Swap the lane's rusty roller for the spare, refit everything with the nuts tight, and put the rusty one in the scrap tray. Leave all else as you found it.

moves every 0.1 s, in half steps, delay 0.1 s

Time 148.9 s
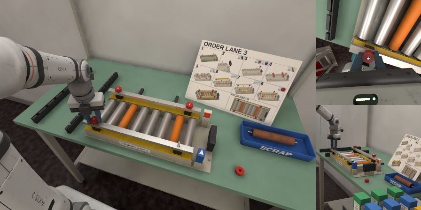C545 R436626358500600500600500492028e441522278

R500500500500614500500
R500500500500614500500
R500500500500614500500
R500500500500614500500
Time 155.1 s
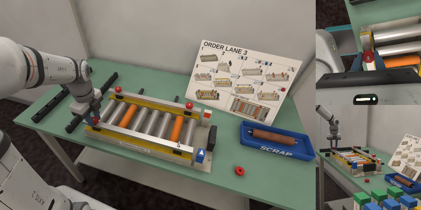C545 R436627358500600500557500582028e441522278

R500500500501614498500
R500500500501614498500
R500500500501614498500
R500500500501614498500
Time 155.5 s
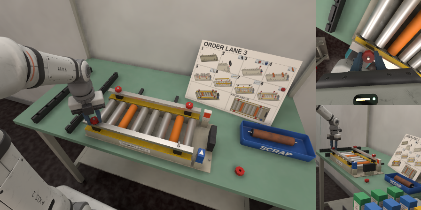C545 R436627358500600500597500523028e441522278

R500500500501614498500
R500500500501614498500
R500500500500614500500
R500500500500614500500
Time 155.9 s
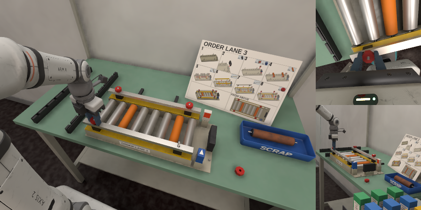C545 R436627358500600500576500435028e441522278

R500500500500614500500
R500500500500614500500
R500500500500614500500
R500500500500614500500
